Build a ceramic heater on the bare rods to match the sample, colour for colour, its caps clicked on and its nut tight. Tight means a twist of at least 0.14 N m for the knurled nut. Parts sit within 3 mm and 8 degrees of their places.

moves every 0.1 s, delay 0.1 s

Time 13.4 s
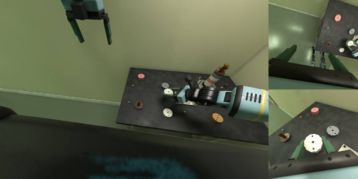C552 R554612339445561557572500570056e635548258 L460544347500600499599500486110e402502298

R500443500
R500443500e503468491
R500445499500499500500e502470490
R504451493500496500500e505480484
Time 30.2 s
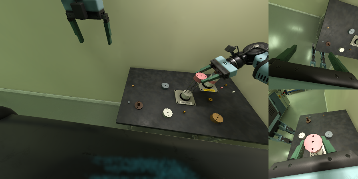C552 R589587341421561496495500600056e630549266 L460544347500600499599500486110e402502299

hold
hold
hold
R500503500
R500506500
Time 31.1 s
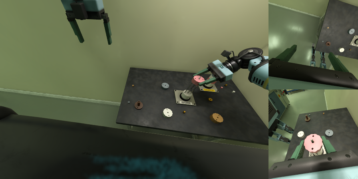C552 R589595341421561496495500600056e629553266 L460544347500600499599500486110e402502299

R500532500e496510504
R500533500
R500532500
R500531500
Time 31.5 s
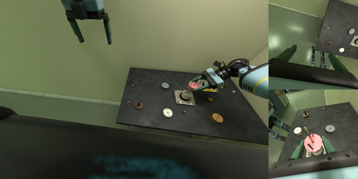C552 R589610341421561496495500600056e627558268 L460544347500600499599500486110e402502298

R500525500
R500519500
R500513500
R500509499500500500514
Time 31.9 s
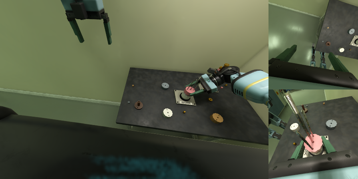C552 R589618341421561496495500600056e625563269 L460544347500600499599500486110e402502298

R500505499
R500502500
hold
hold
hold
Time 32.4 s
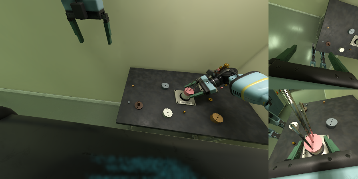C552 R589620341421561496495500600070e624563269 L460544347500600499599500486110e402502298

R507496500
R514491501
R524483502
R529476501500499500510
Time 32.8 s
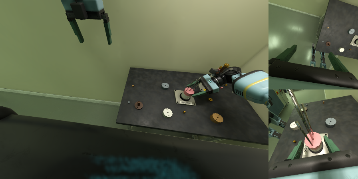C552 R595616341421561496495500600070e624562270 L460544347500600499599500486110e402502298

R522464499
R508454497500498500500
R496446495500497499500e511473491
R489443493500497499500e512472489
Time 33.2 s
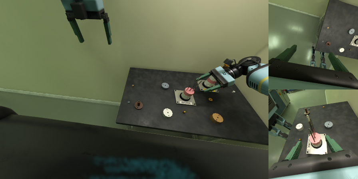C552 R600600340421561495493500600080e626556269 L460544347500600499599500486110e402502298

R479447486500497500500e514477484
R468457479499497501500e514483481
R458468474500497501500
R451482470500496500500
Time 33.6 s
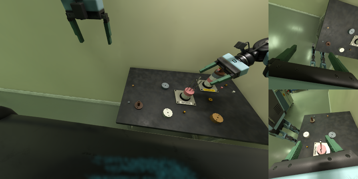C552 R586578332422562491488500599080e634545260 L460544347500600499599500486110e402502299

R448494468500496500500
R448503468500497501500
R450517469499497501500
R455528472499497501500
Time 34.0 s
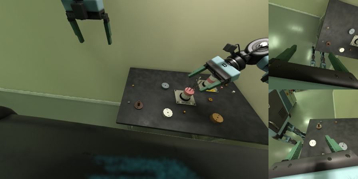C552 R564579318423562487483500599080e637546254 L460544347500600499599500486110e402502299

R465542479500496501500e498512503
R476553485500496501500e496515505
R485559490500497500500
R490560493500498500500
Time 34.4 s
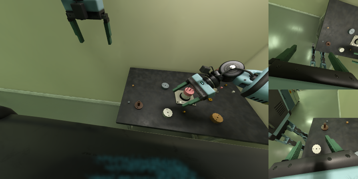C552 R553600311423562482478500597080e635553256 L460544347500600499599500486110e402502299

R494558495500498500500
R496550497
R498536499501499500500
R499522500e496507504
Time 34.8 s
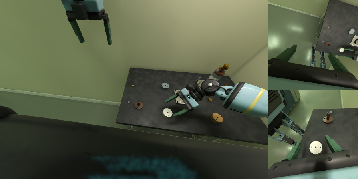C552 R551620310424562481476500597080e632561258 L460544347500600499599500486110e402502299

R500510500
R500503500
hold
hold
R500507500
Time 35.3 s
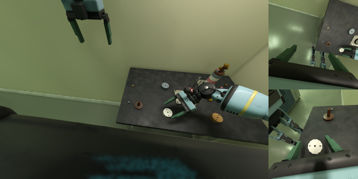C552 R550624310424562481475500597080e631563259 L460544347500600499599500486110e402502299

R500514500
R500519500
R500520500
R499517500
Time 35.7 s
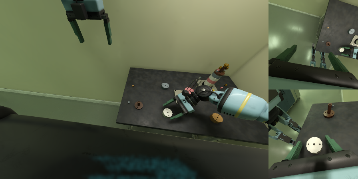C552 R550632310424562481475500597080e630567260 L460544347500600499599500486110e402502299

R500513500
R500508500
hold
hold
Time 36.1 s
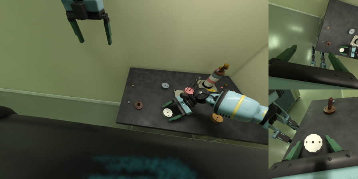C552 R550636310424562481475500597080e629569261 L460544347500600499599500486110e402502299

R500499500500500500460
R500500500499500500460
R500500500500500500460
R500500500500500500460
R500500500500500500490
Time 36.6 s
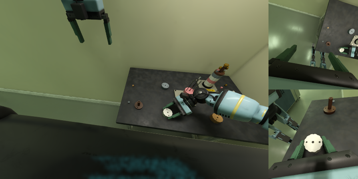C552 R550635310424562481475500597056e629569261 L460544347500600499599500486110e402502299

R500500500500500500490
R500500500500500500490
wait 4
R500493500
R500484501500501500500
R500469502500505500500
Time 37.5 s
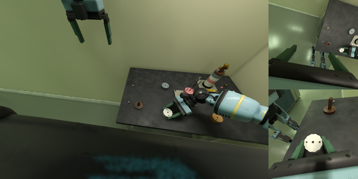C552 R550633310424562481476500597056e630567260 L460544347500600499599500486110e402502299

R501457503500509500500e515477487
R502447505500516500500e518471480
R502442507500522500500e519471474
R503439508500524501500e517471471
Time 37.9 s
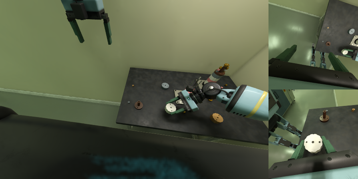C552 R551614311422562495494500600056e637556252 L460544347500600499599500486110e402502298

R503440508500525501500
R504438510500526500500
R506440511499527500500
R511442516500528501500
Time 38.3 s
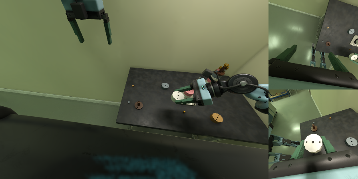C552 R553587315426562525532500595056e642545240 L460544347500600499599500486110e402502299

R516446520500529501500
R524453527499531500500
R532462535499532500500
R539479543500531500500e498488506
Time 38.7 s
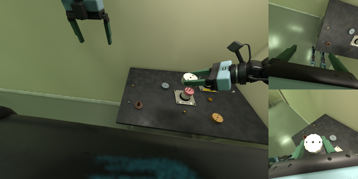C552 R561565325444562555570500572056e643538238 L460544347500600499599500486110e402502299

R543496546500530500500
R542514543500530500500
R538528538500530500500
R529534528500525500500
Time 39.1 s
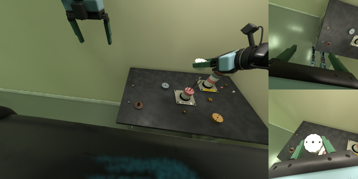C552 R577564342469562572592500539056e641536241 L460544347500600499599500486110e402502299

R519534517500520500500
R511528508500514500500
R505519503500508500500
R502510501500504500500
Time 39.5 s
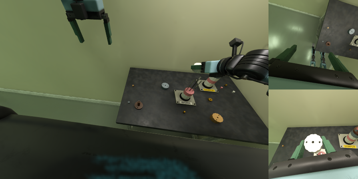C552 R586576350492561579600501510056e640540247 L460544347500600499599500486110e402502299

hold
hold
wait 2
R502501497
R504501493
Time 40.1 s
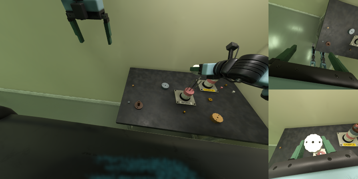C552 R587579351495561579600501506056e639541248 L460544347500600499599500486110e402502299

R507501487e505497486
R509501484
R508502486
R505505491
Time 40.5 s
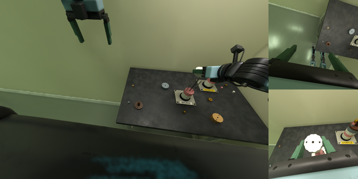C552 R590580345495561579600501506056e642541241 L460544347500600499599500486110e402502299

R503507496
R501508498
R500508499
R500508500
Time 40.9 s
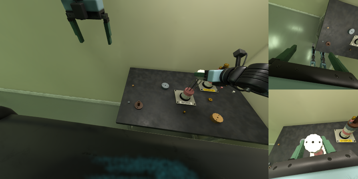C552 R591583343495561579600501506056e642542240 L460544347500600499599500486110e402502298

R500508500
R500508500
R500506500
R500505500
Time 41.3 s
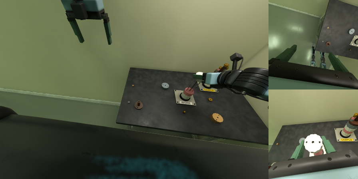C552 R591586343495561579600501506056e642544240 L460544347500600499599500486110e402502299

hold
R500501500
hold
hold
R500503500
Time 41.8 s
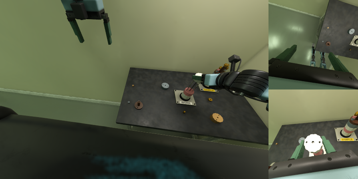C552 R591587343495561579600501506056e642544240 L460544347500600499599500486110e402502299

R500507500
R500511500
R500515500
R500524499
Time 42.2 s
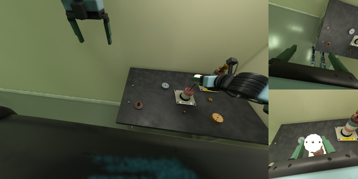C552 R591592343495561579600501506056e642546241 L460544347500600499599500486110e402502299

R500530499
R500533500e498509506
R500532500
R500525500
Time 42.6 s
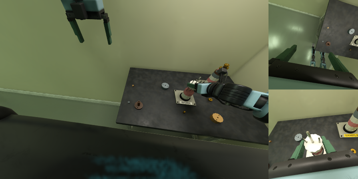C552 R591606343495561579600501506056e641550243 L460544347500600499599500486110e402502298

R500518499
R500513499
R500510500500500500514
R500505500
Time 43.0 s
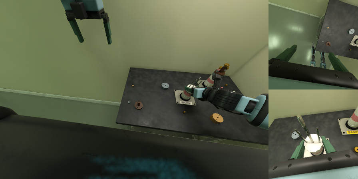C552 R591612343495561579600501506058e640553244 L460543347500600499599500486110e402502298

R500502500
hold
hold
hold
R500497494
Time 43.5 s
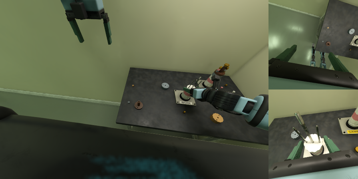C552 R591613343495561579600501506070e640553244 L460544347500600499599500486110e402502298

R500492487
R501486477
R499481472500502500510
R491479478500506500500
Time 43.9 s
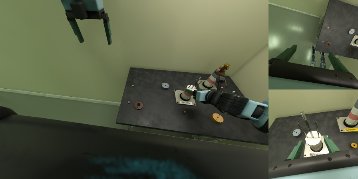C552 R591608334496561579600500505075e643551236 L460544347500600499599500486110e402502298

R481478490499511500500e496496516
R471477501499517500500e487498544
R463475509500521500500e475500566
R459478514500525499500
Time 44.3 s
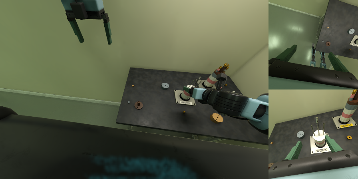C552 R580598333513562577598501482080e638550252 L460544347499600499599500486110e402502299

R460481518500529499500
R466494525500532500500e436502576
R473509532500532500500e432495564
R483522536500530499500e436490550
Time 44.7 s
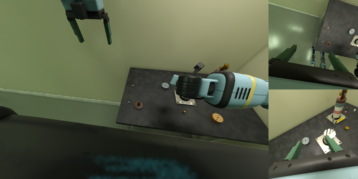C552 R565595344546562563581501441080e612551284 L460544347500600499599500486110e402502299

R492531537500528499500e440491538
R498532535500524500500e446493527
R500530531501520500500e452503519
R500531528501518500500e456517513
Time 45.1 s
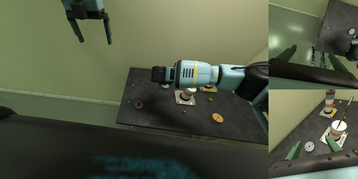C552 R563608359567561542553500415080e588549297 L460544347500600499599500486110e402502299

R499535524500515501500
R499534519500511501500
R499528510500506501500
R500519504
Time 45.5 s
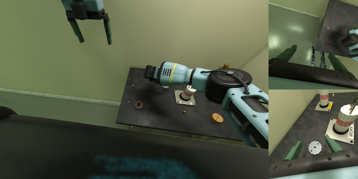C552 R563622366573562529537500407080e574559299 L460544347500600499599500486110e402502298

R501509501500500500500
R500504500
hold
hold
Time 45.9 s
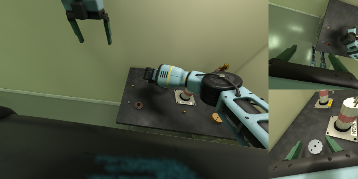C552 R563624367573562529537500407080e572561299 L460544347500600499599500486110e402502299

R500507500
R500514500
R500519499
R500520500
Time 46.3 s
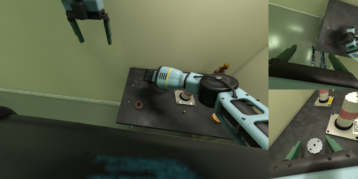C552 R563629367573562529537500407080e571564299 L460544347500600499599500486110e402502299

R500519500
R500514500
R500507500
hold
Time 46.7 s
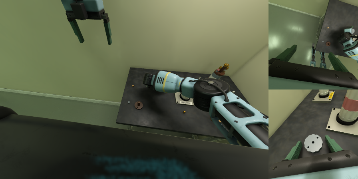C552 R563636367573562529537500407080e568568298 L460544347500600499599500486110e402502299

hold
R500500500500500500460
R500501500500500500460
R500501500500500500460
R500500500500500500460
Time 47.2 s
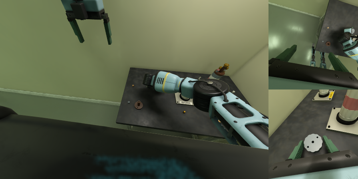C552 R563636367573562529537500407056e568568298 L460544347500600499599500486110e402502299

R500500500500500500490
R500500500500500500490
R500500500500500500490
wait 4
R500494500
R501486499
R503473499500498500500
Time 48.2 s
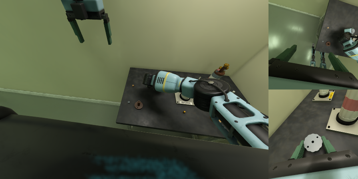C552 R563633366573562529537500407056e570566298 L460544347500600499599500486110e402502298

R506462497500497500500
R511453495500495500500
R516450493500492500500
R518448492500491500500
